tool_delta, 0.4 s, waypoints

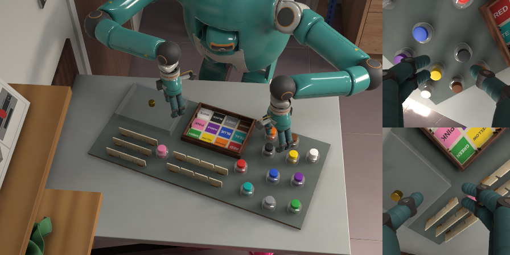R -105 1435 1196, 0 100 -4, 40 -3 -92, 53, tips 0 -41 146, 12 29 147, -12 29 147. L 217 1444 1061, 0 100 -3, -46 3 89, 54, tips 0 42 146, 12 -30 147, -12 -30 147. Base. Camera 1577, -2 79 61, 100 3 0

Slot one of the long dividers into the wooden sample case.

R484496500498499534481t500510499i500493499m500493499 L573536512501501533481t500485500i500504500m500504500 B500500500
